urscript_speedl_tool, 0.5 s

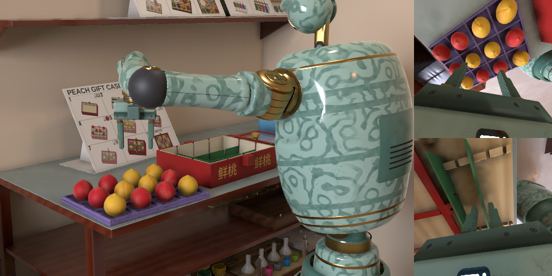R 346 462 1984, 0 100 0, 70 0 -71, 24. L -194 364 1506, 0 100 1, 100 0 0, 68. Base. Camera 523, 0 22 97, 100 0 0

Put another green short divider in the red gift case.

speedl(in_tool([0.000, 0.000, 0.043, -0.01, 0.00, 0.00]), a=5) # right
rq_move(199) # right
speedl(in_tool([0.000, 0.000, 0.000, 0.00, 0.00, 0.00]), a=5) # left
rq_move(97) # left
set_base([0.000, 0.000, 0.000])
